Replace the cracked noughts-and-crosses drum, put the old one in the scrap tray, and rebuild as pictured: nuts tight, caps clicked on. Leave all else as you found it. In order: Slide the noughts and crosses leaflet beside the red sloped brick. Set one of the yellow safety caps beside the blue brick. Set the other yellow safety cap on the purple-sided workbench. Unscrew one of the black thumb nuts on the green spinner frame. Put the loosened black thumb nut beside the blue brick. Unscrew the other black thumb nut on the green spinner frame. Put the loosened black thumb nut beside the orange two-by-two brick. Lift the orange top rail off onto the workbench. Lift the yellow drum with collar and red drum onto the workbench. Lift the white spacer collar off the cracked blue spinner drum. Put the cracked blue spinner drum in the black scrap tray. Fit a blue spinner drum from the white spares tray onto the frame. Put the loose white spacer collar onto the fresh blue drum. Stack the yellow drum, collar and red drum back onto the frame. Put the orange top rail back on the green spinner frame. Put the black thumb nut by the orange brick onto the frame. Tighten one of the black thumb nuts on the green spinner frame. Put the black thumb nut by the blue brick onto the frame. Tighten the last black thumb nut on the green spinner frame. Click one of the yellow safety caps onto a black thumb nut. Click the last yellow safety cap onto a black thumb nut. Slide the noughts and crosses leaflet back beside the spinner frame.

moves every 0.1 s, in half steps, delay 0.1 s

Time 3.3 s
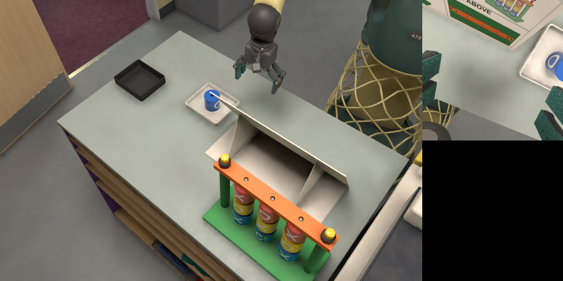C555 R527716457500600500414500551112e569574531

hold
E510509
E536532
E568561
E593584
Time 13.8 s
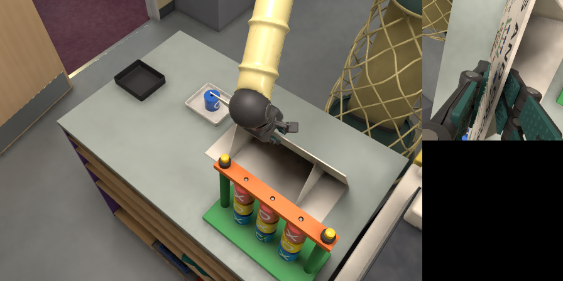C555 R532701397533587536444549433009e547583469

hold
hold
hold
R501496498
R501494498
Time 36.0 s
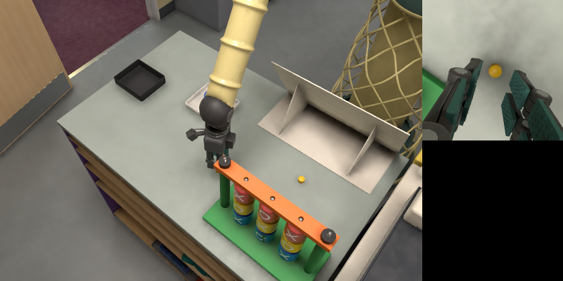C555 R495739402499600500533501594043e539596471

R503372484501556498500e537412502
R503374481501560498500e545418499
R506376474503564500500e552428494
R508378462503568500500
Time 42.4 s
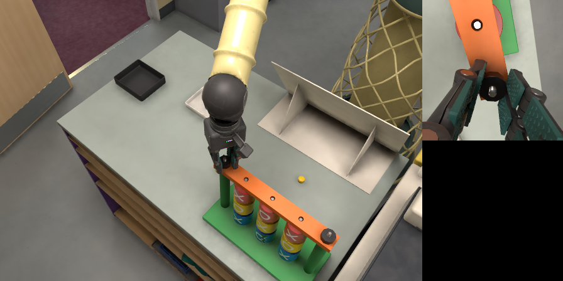C555 R500695372499600500409499458026e537589475

R501496498501394498500e479524516
R503496500500394500500
R503496500500394497500
R503496500501392498500
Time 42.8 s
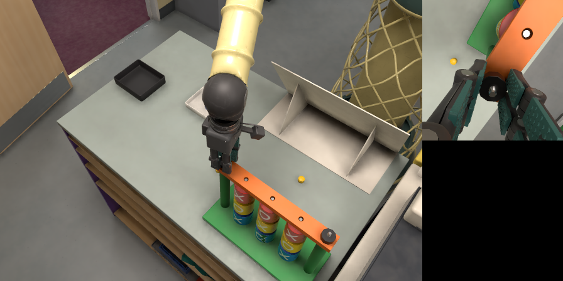C555 R500695372499600500467500406026e533593479

R503496500500394500500
R503496500500408500500e485518511
R502496501500428500511
R500496500500458500500
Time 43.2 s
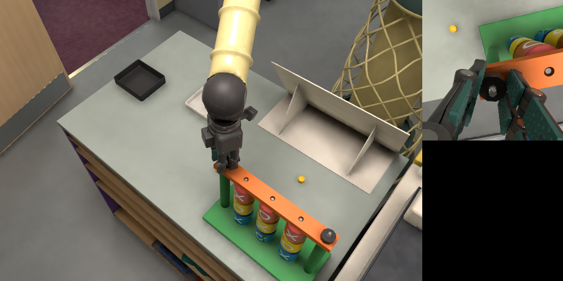C555 R500695372499600500541500409026e530597481

hold
R503502500
R503502500500506500500
R502500501500530500500
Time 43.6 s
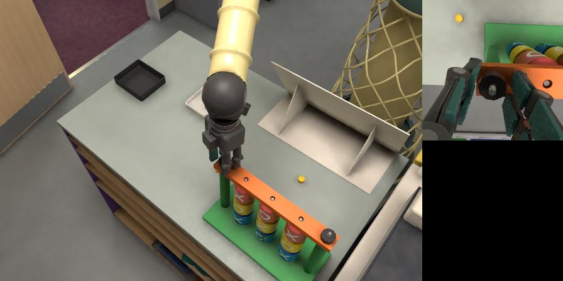C555 R500694372499600500557500418037e530598481

R502498501500558500500
R503498500500582500500e508490494
R503500500500598500500
R501498498500606500500
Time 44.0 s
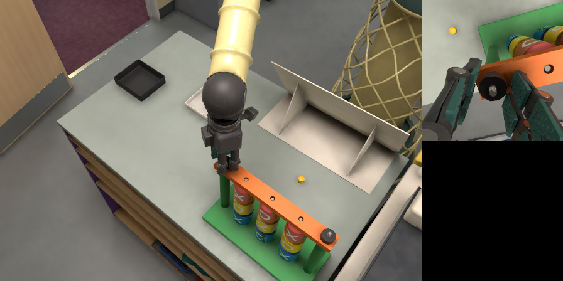C555 R500694372499600500521500402037e531596480

R500498500500606500500
R502498501500606500500
R503498500500608500500e515484489
R501496498500608500500
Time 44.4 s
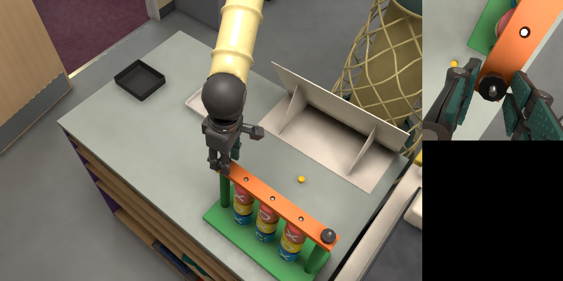C555 R500695372500600500445500416037e535592478

R499500502500606500500
R500500500500606500500
R503498500500608500500
R503498500500606500500e521484487
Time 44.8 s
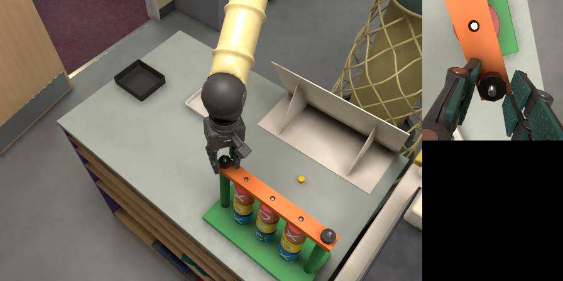C555 R500695372500600500402500482037e539588475

R502498501500606500500
R500500500501606498500
R501498498503606500500
R501500498502606501500
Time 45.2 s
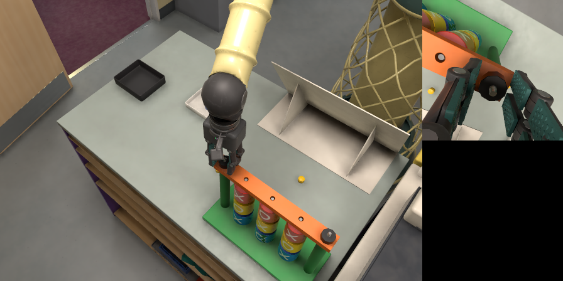C555 R500694372500600500419500559037e544584471

R503498500499606502500e527484483
R502498501500608500500
R500498503500608500500
R501500498500606500500
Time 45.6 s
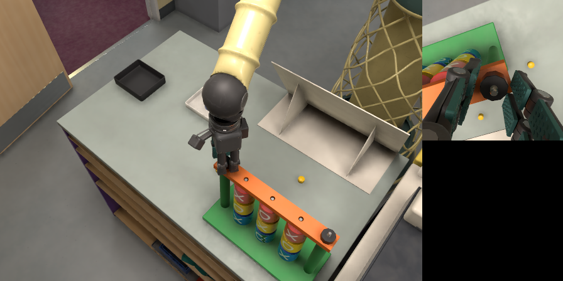C555 R500694372500600500487500599037e550582466

R501500498500606500500e529494480
R503498500500606500500
R502498501502606501500
R500498500502608501500
